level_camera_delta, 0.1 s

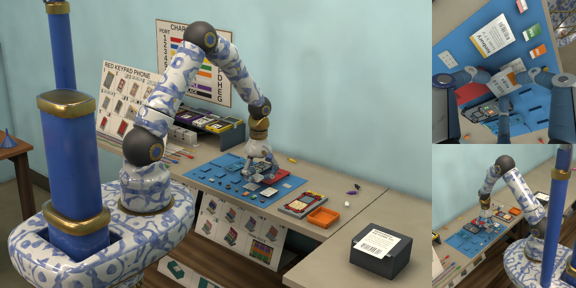R 136 804 1590, -1 100 1, -98 -1 20, 43, tips 0 -31 133, 25 13 133, -26 14 133. Base. Camera 838, 0 39 92, 100 0 0

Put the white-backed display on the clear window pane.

R555501462500500499497t500502499i499499500m502499500 B500500500
